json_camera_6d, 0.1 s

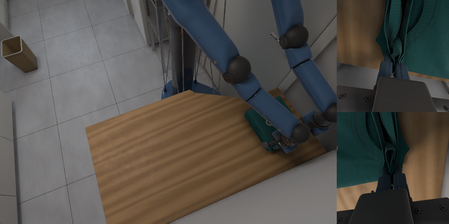R 492 153 927, 13 34 93, 44 82 -36, 9. L 634 84 953, 9 37 93, -44 -82 37, 9. Base. Camera 987, -4 -43 -90
{"right": {"position": [0.492, 0.153, 0.927], "rotation": [0.888, -0.457, 0.045, 0.441, 0.820, -0.364], "gripper": 0.009}, "left": {"position": [0.634, 0.084, 0.953], "rotation": [-0.893, 0.442, -0.086, -0.441, -0.819, 0.367], "gripper": 0.009}, "base": [0.000, 0.000, 0.000]}

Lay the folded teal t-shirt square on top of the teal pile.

{"right": {"position": [0.493, 0.154, 0.928], "rotation": [0.888, -0.457, 0.046, 0.441, 0.820, -0.366], "gripper": 0.004}, "left": {"position": [0.634, 0.085, 0.955], "rotation": [-0.893, 0.442, -0.086, -0.441, -0.819, 0.367], "gripper": 0.008}, "base": [0.000, 0.000, 0.000]}
